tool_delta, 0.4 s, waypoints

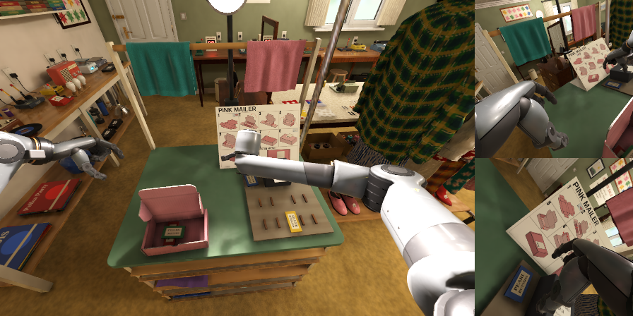R 60 512 536, 28 96 7, -9 -5 99, 58, tips 16 -4 123, 28 97 125, 6 44 75, -13 41 67. L -386 381 377, 36 93 7, -17 14 -98, 40, tips 17 -7 124, 27 -85 125, 6 -44 75, -13 -40 67. Base. Head -6 43. Camera 1453, 0 68 73, 100 0 0

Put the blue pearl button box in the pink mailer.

R530492610499500498506t501496500i500505500m500500499r500500500 L500500500500500500499t501500500i500499500m500500500r500500500 B500500500 E501500
